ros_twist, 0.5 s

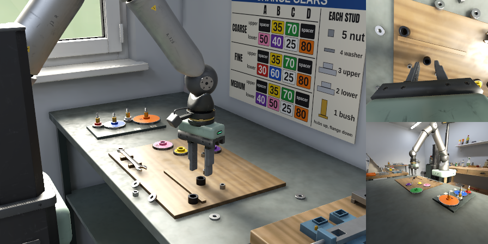R -20 -455 54, 0 0 -100, 95 33 0, 38. Base. Camera -875 54 506, 84 -45 -32, -48 -88 -1

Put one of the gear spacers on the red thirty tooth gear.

twist: {linear: {x: 0.000, y: -0.001, z: -0.042}, angular: {x: 0.00, y: 0.00, z: 0.00}}
gripper: {position: 0.038}
cmd_vel: {linear: {x: 0.000, y: 0.000}, angular: {z: 0.000}}
